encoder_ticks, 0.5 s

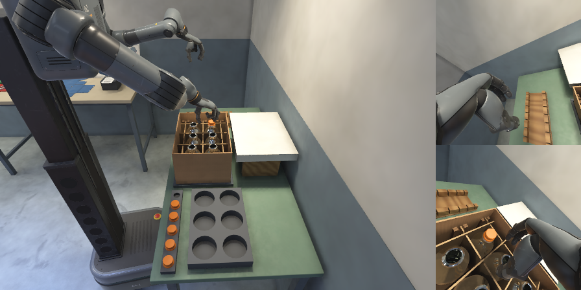R joints 53 18 -97 86 12 -62 98, 486 105 246, 0 0 -100, 98 21 0, 57, tips 16 10 123, 27 83 124, 6 84 125, -13 40 67. L joints -11 50 0 129 23 -80 50, 479 401 452, 1 0 -100, -90 -43 -1, 44, tips 17 -16 124, 26 -77 124, 6 -77 125, -13 -40 66. Torso joints 912. Base. Camera 332 -850 832, 17 77 -61, 98 -21 1
2654,2258,944,3027,2181,1339,3159,57,16,10,123,27,83,124,6,84,125,-13,40,67,1919,2621,2053,3512,2309,1135,2622,44,17,-16,124,26,-77,124,6,-77,125,-13,-40,66,912,0,0,2048

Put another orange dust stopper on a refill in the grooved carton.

2523,2472,928,3299,2055,1127,3357,57,16,10,123,27,84,125,6,84,125,-13,40,66,1920,2621,2053,3513,2309,1133,2622,45,17,-16,124,27,-77,124,6,-78,124,-13,-40,66,912,0,0,2048
